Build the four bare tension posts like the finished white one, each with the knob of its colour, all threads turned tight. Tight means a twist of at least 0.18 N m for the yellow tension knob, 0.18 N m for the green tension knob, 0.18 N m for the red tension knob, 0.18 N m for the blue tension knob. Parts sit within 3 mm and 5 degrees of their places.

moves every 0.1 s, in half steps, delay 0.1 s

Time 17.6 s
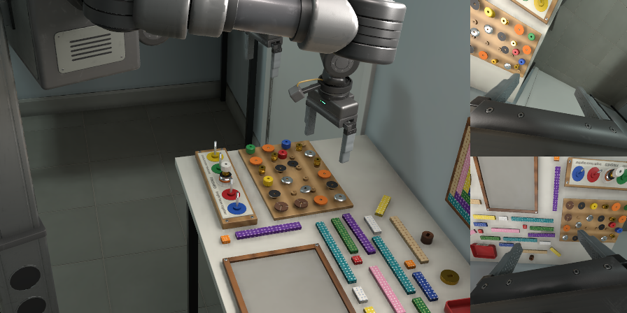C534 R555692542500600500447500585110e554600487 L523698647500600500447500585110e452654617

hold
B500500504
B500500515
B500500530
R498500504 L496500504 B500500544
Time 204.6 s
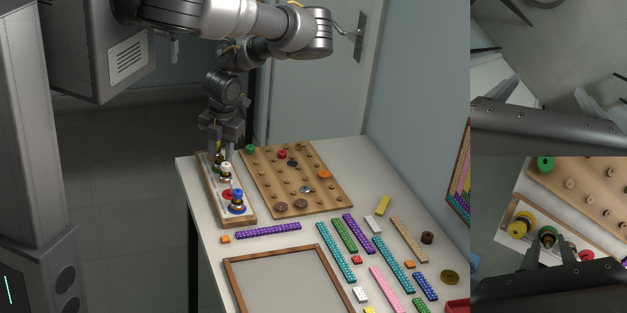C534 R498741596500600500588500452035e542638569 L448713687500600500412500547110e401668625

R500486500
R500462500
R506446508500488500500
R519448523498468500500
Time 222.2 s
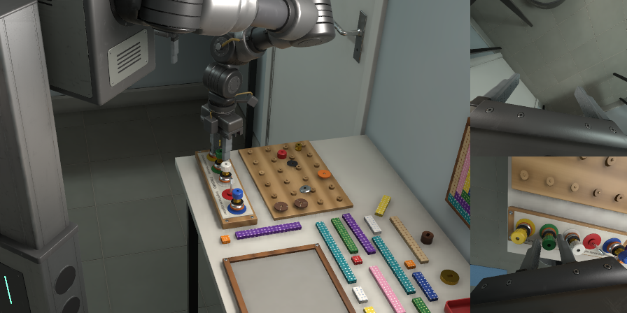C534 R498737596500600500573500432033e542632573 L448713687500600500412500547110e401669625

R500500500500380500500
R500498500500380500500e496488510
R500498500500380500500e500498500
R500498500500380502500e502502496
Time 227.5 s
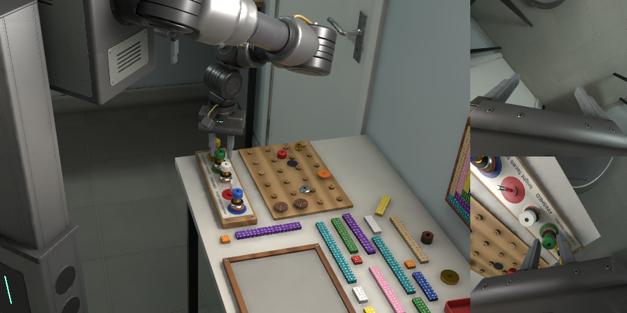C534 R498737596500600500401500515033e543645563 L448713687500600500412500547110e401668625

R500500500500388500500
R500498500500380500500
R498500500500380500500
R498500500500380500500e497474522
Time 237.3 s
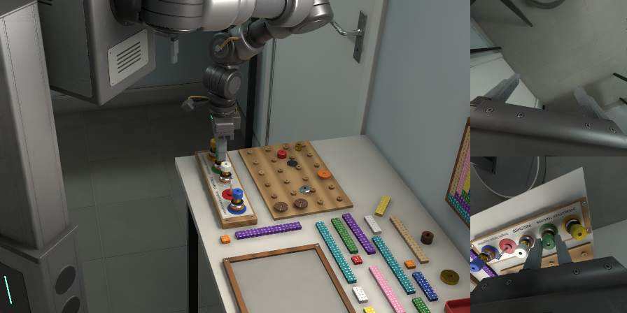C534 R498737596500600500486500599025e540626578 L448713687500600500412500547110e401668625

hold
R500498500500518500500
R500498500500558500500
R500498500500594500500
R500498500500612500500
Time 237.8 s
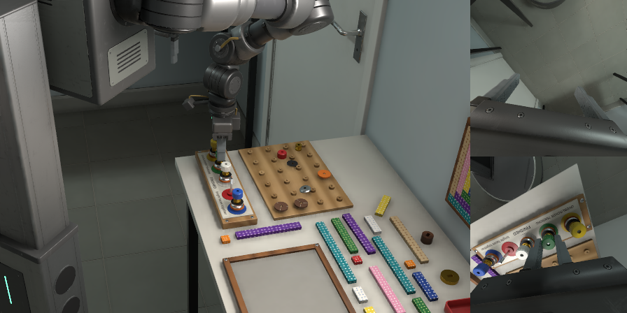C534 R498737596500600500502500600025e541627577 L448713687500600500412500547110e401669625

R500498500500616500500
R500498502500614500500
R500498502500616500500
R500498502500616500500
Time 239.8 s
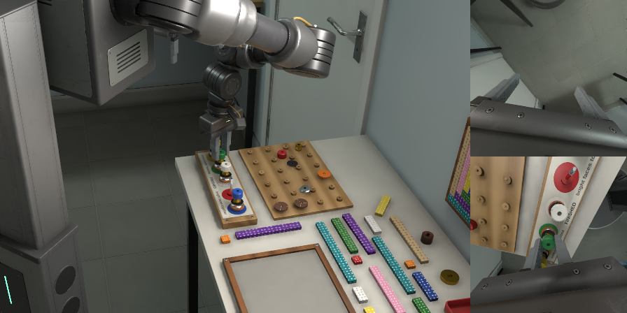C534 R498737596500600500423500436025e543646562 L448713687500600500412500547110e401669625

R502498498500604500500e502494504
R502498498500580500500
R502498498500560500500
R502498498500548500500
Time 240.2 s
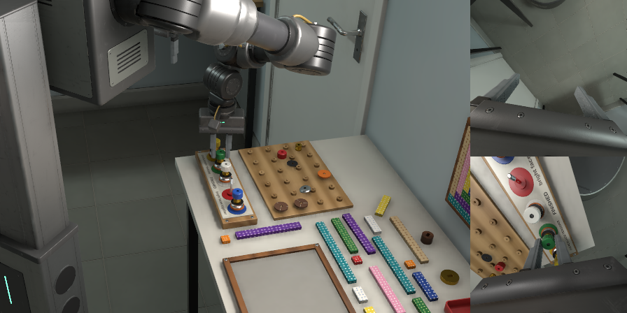C534 R498737596500600500400500502025e543645563 L448713687500600500412500547110e401669625

R502498498498548500500
R500498498498546500500
R500498498500540500500e498500500
R500500500500524500500
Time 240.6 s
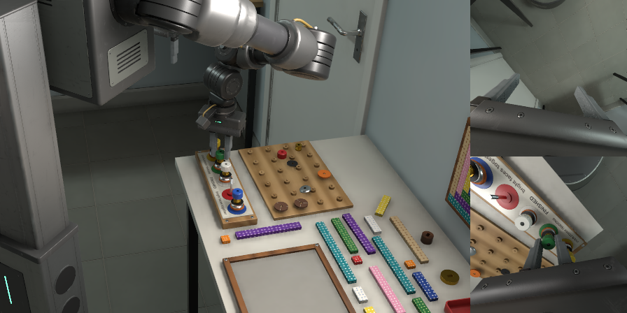C534 R498737596500600500406500535025e543647562 L448713687500600500412500547110e401669625

hold
hold
hold
R500500500500512500500
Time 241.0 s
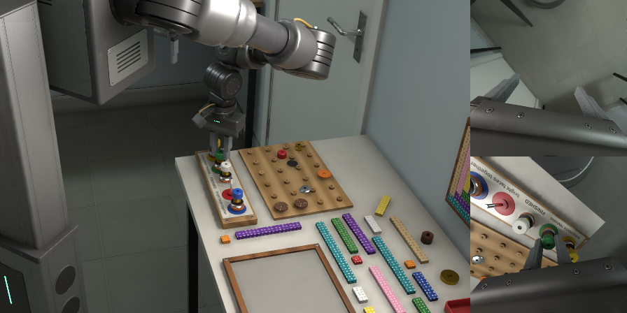C534 R498737596500600500411500545024e543647562 L448713687500600500412500547110e401668625

R500500500500522500500
R500500500500518500500
hold
R500500498500504500500
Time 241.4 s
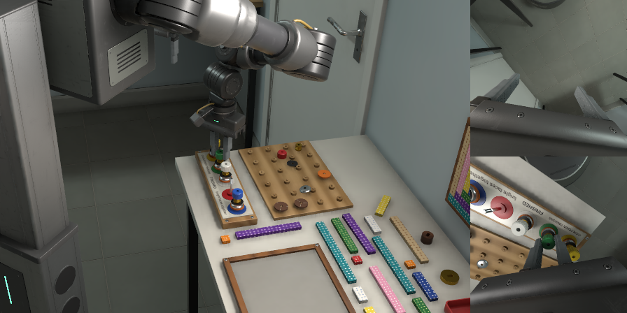C534 R498737596500600500415500553024e543647561 L448713687500600500412500547110e401668625

hold
hold
R500500498500502500519
hold
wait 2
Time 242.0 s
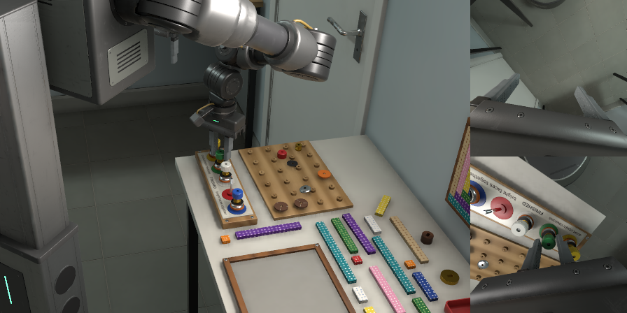C534 R498737596500600500415500553037e543647561 L448713687500600500412500547110e401668625

hold
hold
R500488500500486500500
R502468500500460500500e511466517
R518458501500434500500e523442519
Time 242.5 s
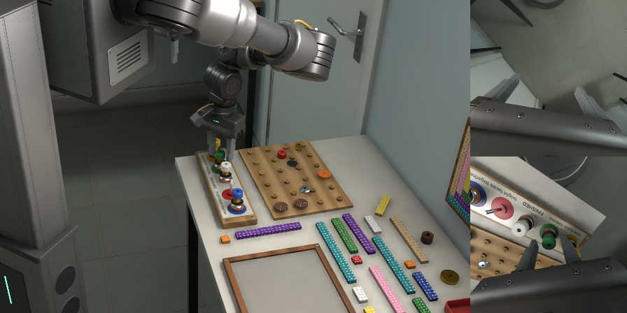C534 R498737596500600500414500551043e543647561 L448713687500600500412500547110e401668625

R544464502500416500500e534440504
R564482499500406500500e539452484
R576496498500400500500e537462474
R582504498500396500500
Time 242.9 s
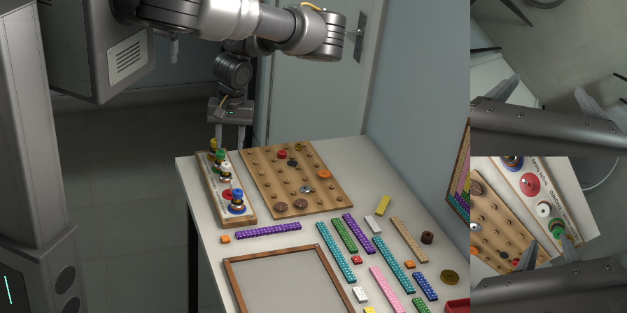C534 R505730596500600500400500500043e549636562 L448713687500600500412500547110e401669625

R580508498500396500500
R580510500500396500500
R578512500500396500500
R580514500500394500500
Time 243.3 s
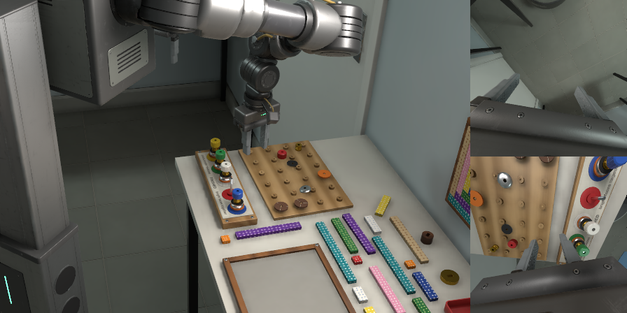C534 R522731596500600500425500434043e555630556 L448713687500600500412500547110e401669625

R578514498500396500500
R580514498500396500500
R578514500502396500500
R578514500502394500500e506480502
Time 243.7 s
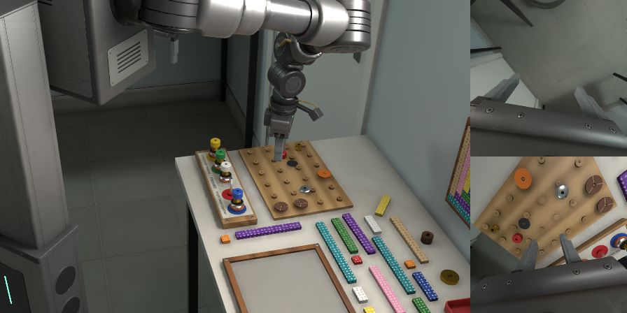C534 R538734595500600499488499401043e558626553 L448713687500600500412500547110e401669625

R578514500500396500500
R580514498500396500500
R578514498500396500500e500504498
R570512499502412500500e500508496
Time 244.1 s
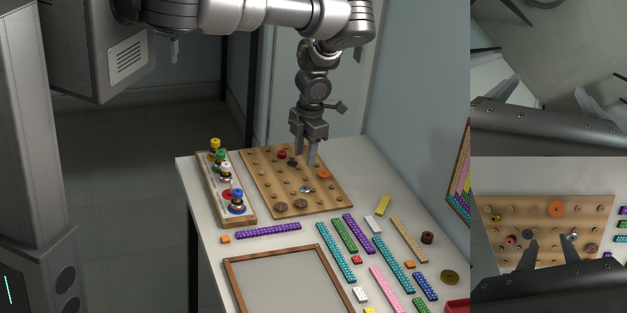C534 R554737595500600500557500418043e559623554 L448713687500600500412500547110e401668625

R556510497500440500500e498508500
R536506500500470500500
R516502501
hold
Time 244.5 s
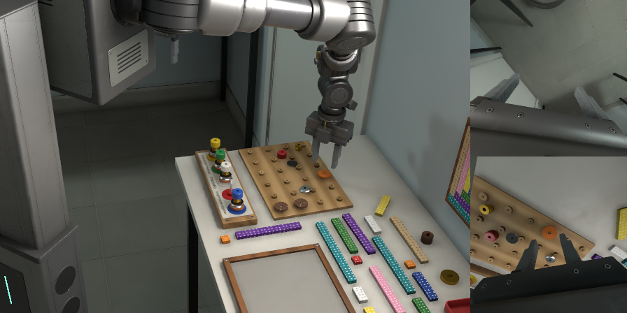C534 R566740595500600500587500451043e559624554 L448713687500600500412500547110e401669625

hold
hold
hold
R500512500
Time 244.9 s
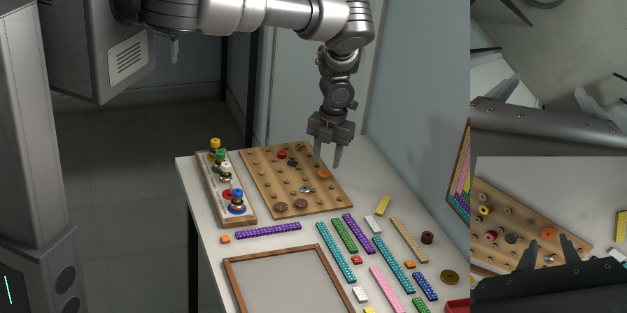C534 R566740595500600500588500452043e559624554 L448713687500600500412500547110e401669625

R498526500
R498536498
R498536498
R500532500
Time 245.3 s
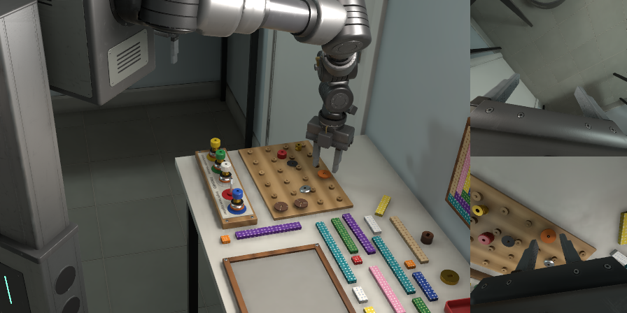C534 R566744595500600500588500452043e557628555 L448713687500600500412500547110e401669625

R500522500
R500510500
hold
hold
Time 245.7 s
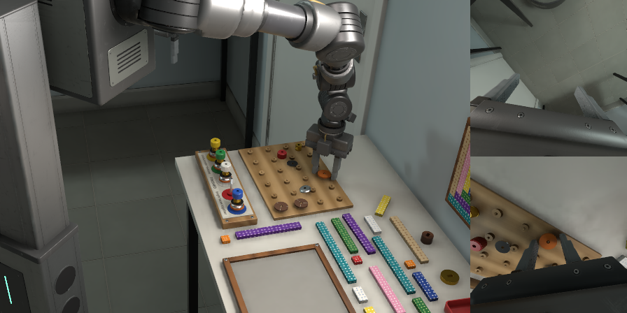C534 R566749595500600500588500452043e555632556 L448713687500600500412500547110e401669625

R500500500500498500460
R500500500500498500460
R500500500500500500460
R500500500500500500467
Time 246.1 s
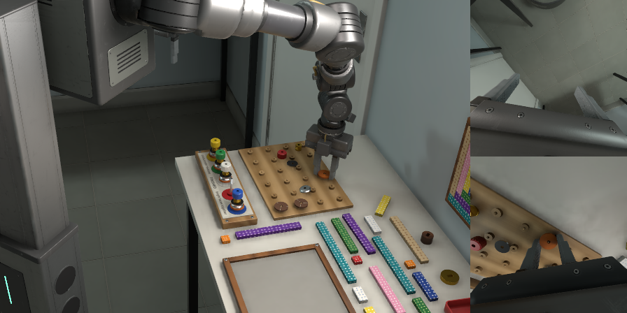C534 R566749595500600500588500453032e555632556 L448713687500600500412500547110e401669625

R500496500
R500478500
R496460500
R478452491
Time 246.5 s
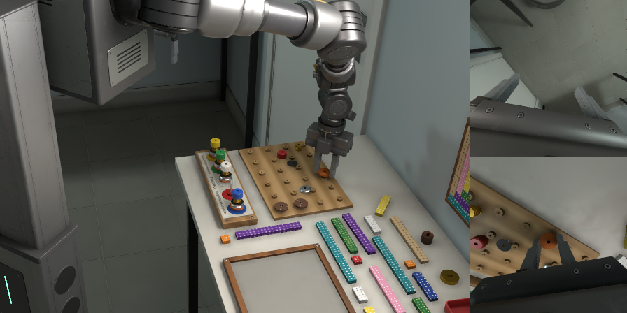C534 R566746595500600500588500453032e555631556 L448713687500600500412500547110e401669625

R455454480502502502500
R427464468502500504500e528478453
R406474459502500506500
R396478457504500506500
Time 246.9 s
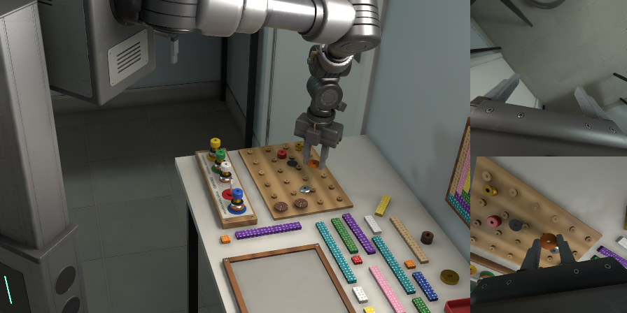C534 R555738590499600501588502452032e561624549 L448713687500600500412500547110e401669625

R394480455504500506500
R394480455502500506500
R394480455502500506500
R392484455502500506500
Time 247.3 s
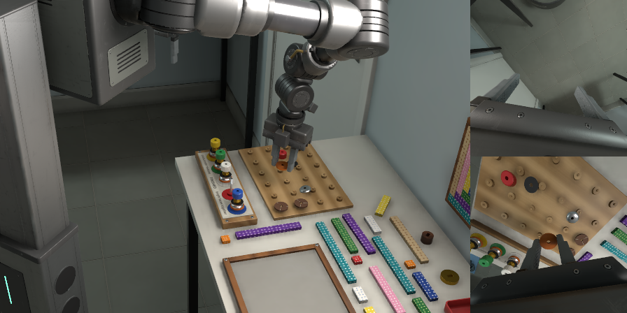C534 R534734581495600503588506452032e564623542 L448713687500600500412500547110e401668625

R392488455502500506500
R400498459502500506500e492522510
R410504462502500506500e487526513
R431508471502500504500
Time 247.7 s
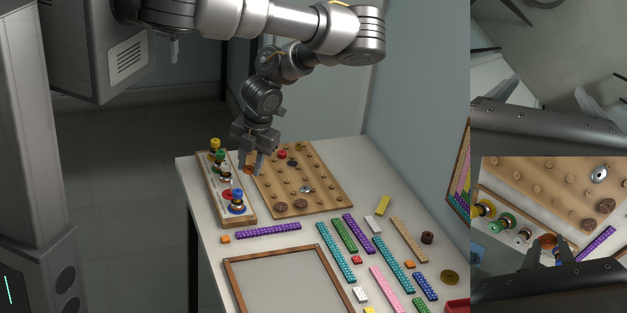C534 R513732572491600505587510452032e563627541 L448713687500600500412500547110e401669625

R455508482
R478504491
R492502496
hold
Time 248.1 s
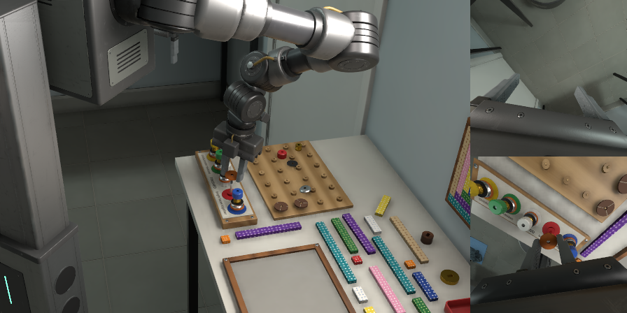C534 R505733569490599505587511452032e561631544 L448713687500600500412500547110e401669625

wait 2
R500502500
R500506500
R498510498
R498512498
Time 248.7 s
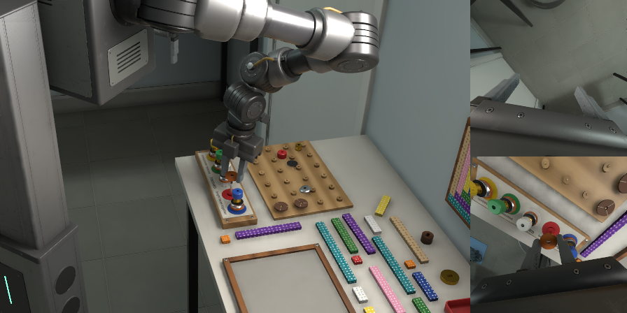C534 R505734569490599505587511452032e561631543 L448713687500600500412500547110e401669625

R500512498
R500510500
R502510500
R502512498
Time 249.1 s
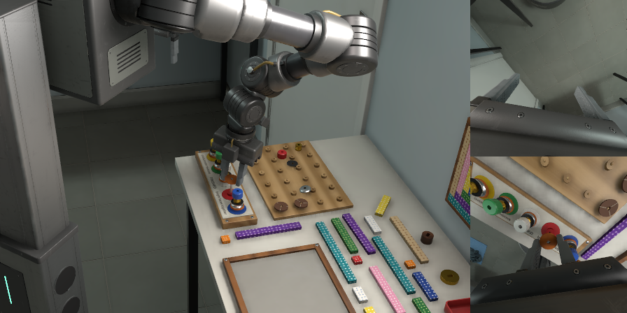C534 R505736569490599505587512452032e560633543 L448713687500600500412500547110e401669625

R502512498
R502512498
R502514498498500496500
R500514500494500492500
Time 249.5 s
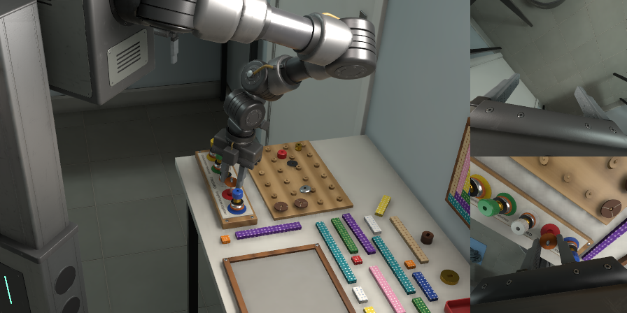C534 R505739569490599506587512452032e560634543 L448713687500600500412500547110e401669625

R500512500494500490500
R500512500494500490500
R500512498494500492500
R500512498494500492500
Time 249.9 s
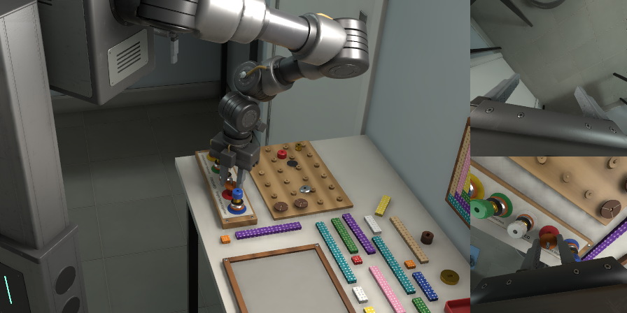C534 R505741569496600502588505452032e557637548 L448713687500600500412500547110e401669625

R500512500
R500512500
R500512500500500498500
R500510500
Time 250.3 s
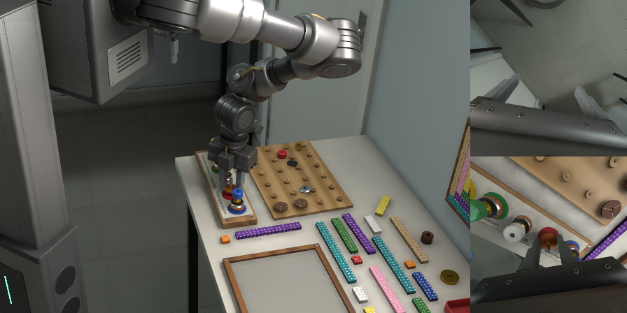C534 R505744569499600500588500452032e554639551 L448713687500600500412500547110e401669625

R500510500
hold
hold
R500502500500500500510
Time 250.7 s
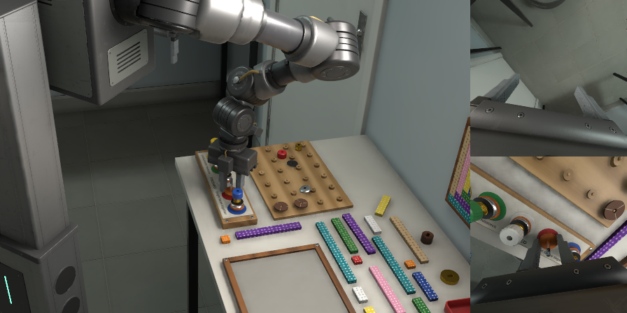C534 R505746569500600500588500452032e553640551 L448713687500600500412500547110e401669625

R500502500500500500508
hold
hold
hold
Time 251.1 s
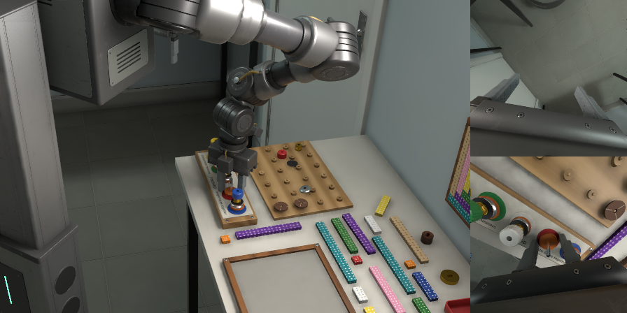C534 R505746569500600500588500452040e553640551 L448713687500600500412500547110e401669625

R498484500
R498460500
R502438500500502500500e515458511
R506428502502508498500e517448513
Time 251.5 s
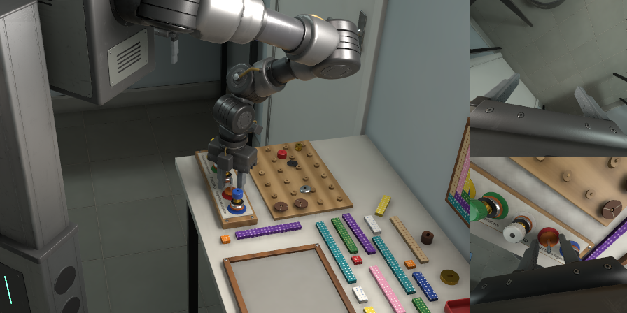C534 R505742569500600500588500452040e554638552 L448713687500600500412500547110e401669625

R526438507502522494500
R553460515504540490500
R583488520507556486500
R603506523509568484500
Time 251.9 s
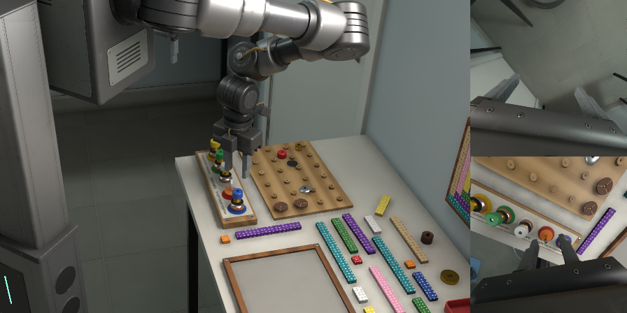C534 R510730570504600502580498440040e558629552 L448713687500600500412500547110e401668625

R611520525509572484500
R611528525509574482500
R603532523509572482500
R597530523509566482500e498510498
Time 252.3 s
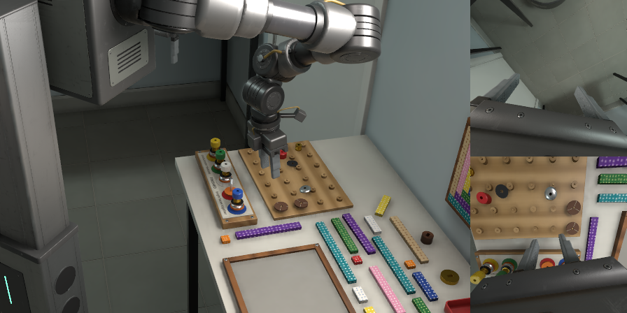C534 R532734575516599503541496409040e561628545 L448713687500600500412500547110e401668625

R579524518507550486500
R557518515506532490500
R532510508504516496500
R514504501
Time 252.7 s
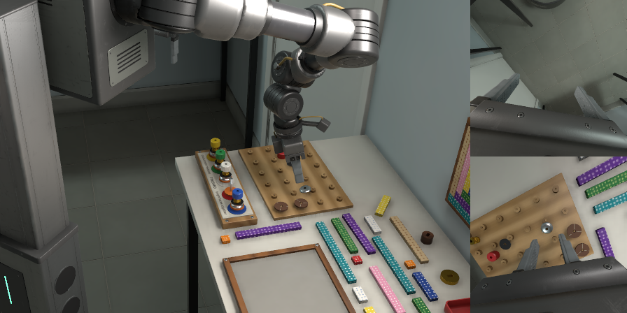C534 R548739579525597500505498400040e561630545 L448713687500600500412500547110e401669625

hold
hold
hold
hold
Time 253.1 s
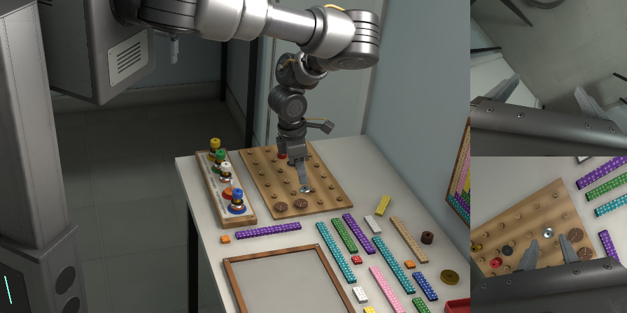C534 R550739579526597500503499400040e561630544 L448713687500600500412500547110e401669625

R500502502
R502514502
R506526500
R508538500
R510540500
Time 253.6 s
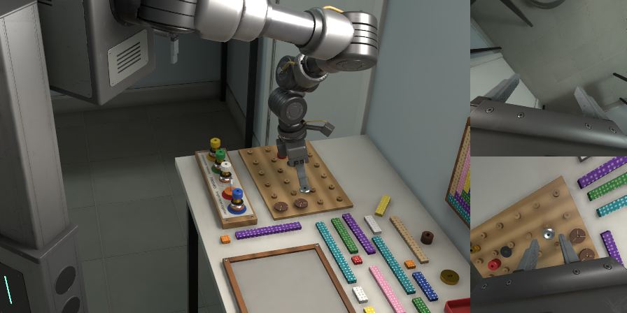C534 R550742579526597500503499400040e560632544 L448713687500600500412500547110e401669625

R508534498500500502500
R506522500
R502512500
hold
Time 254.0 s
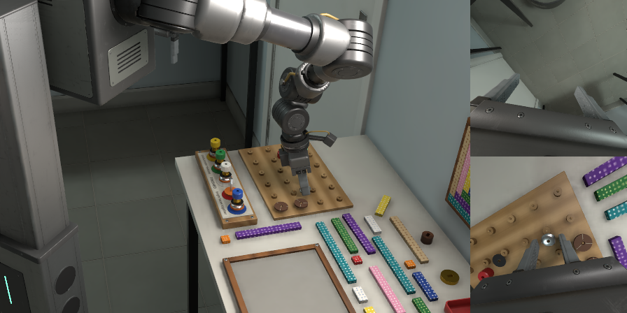C534 R552749579525597500503499400040e559636544 L448713687500600500412500547110e401669625

hold
hold
R500500500500500500460
hold
hold
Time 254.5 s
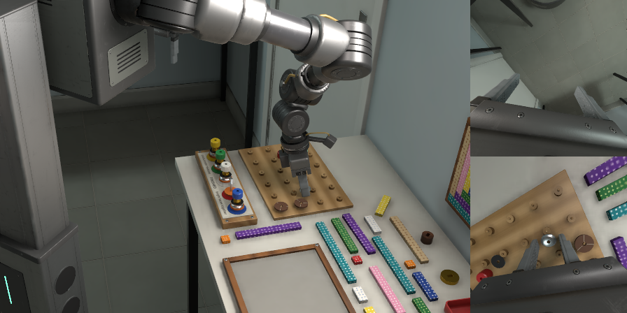C534 R552749580525597500503499400040e558636544 L448713687500600500412500547110e401669625

hold
hold
hold
R498486500
R492466500
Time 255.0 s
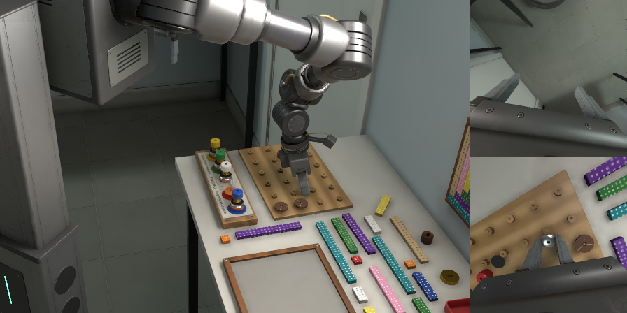C534 R552749580525597500503499400028e558636544 L448713687500600500412500547110e401669625

R474450497500500502500
R448444491502500506500e512470497
R423446484506500510500e512474493
R399454475507500516500
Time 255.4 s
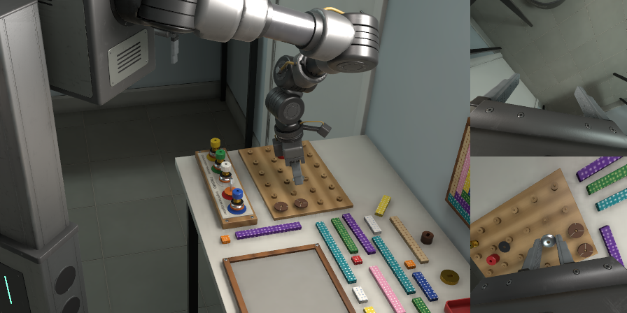C534 R545739579523597501503501400028e561631543 L448713687500600500412500547110e401668625

R387466472507500520500
R381472470507500522500
R385482472507498520500
R391494475507498520500
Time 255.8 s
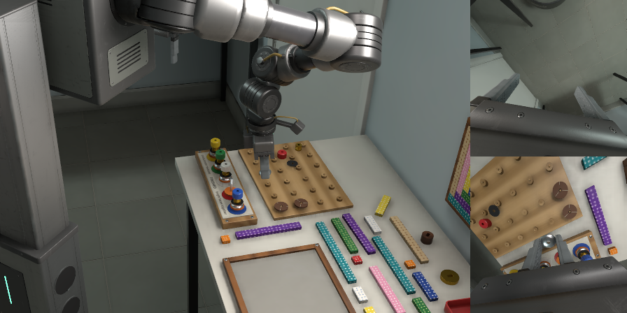C534 R523732573509599507503506400028e562630541 L448713687500600500412500547110e401669625

R409504479505498516500e488528503
R433506485504500510500e487522511
R462506490502500504500
R484504495
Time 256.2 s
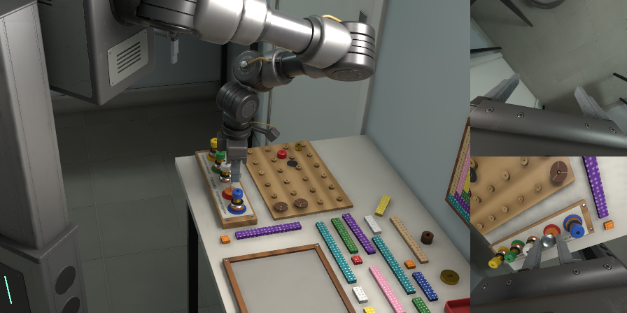C534 R506733569500599510503510401028e559636542 L448713687500600500412500547110e401669625

hold
hold
hold
R500502500
R500506502
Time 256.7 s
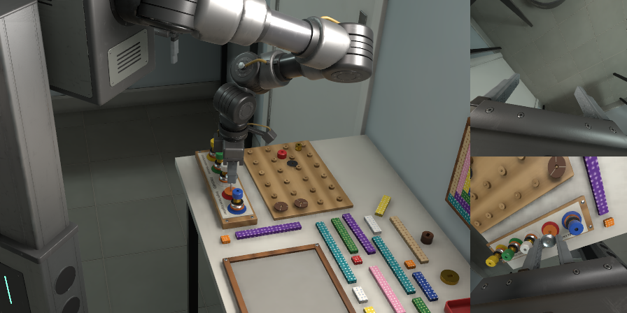C534 R505733569500599510503510401028e559637543 L448713687500600500412500547110e401669625

R500510502
R500510502
R500510500
R500510498
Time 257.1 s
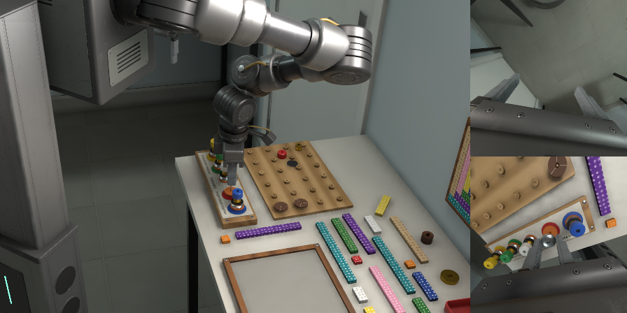C534 R505735569500599510503510401028e558638542 L448713687500600500412500547110e401669625

R498512496
R500512498
R500512498
R500512498
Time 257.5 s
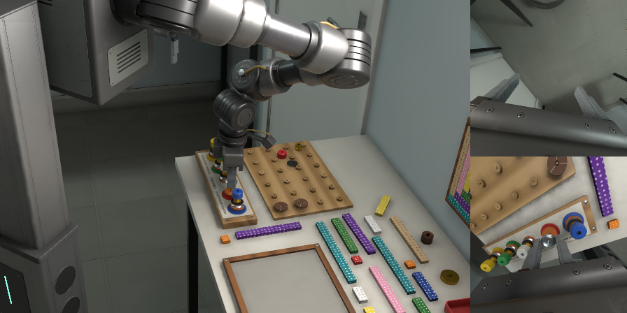C534 R505738569500599510503510401028e558639542 L448713687500600500412500547110e401669625

R500512498496500500500
R500512500492500500500
R500512500490500500500
R500512500490500500500
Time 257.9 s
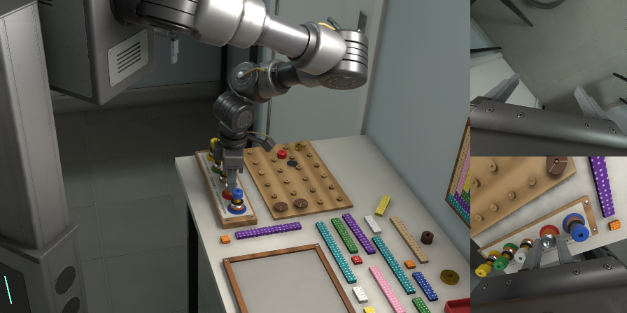C534 R505740569500600507503507400028e557640543 L448713687500600500412500547110e401669625

R500512500490500500500
R500510500492500500500
R500510500494500500500
R500512500
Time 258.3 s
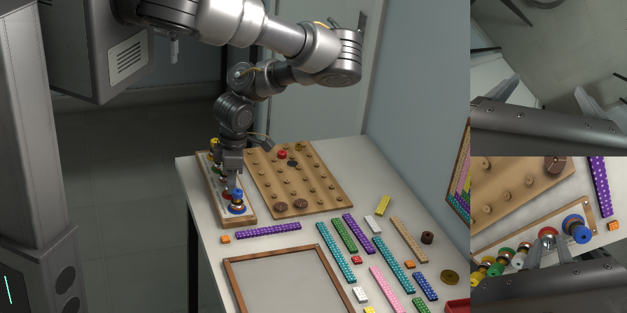C534 R505742569500600501503501400028e555641547 L448713687500600500412500547110e401669625

R500512500
hold
hold
R498500500500500500511
hold
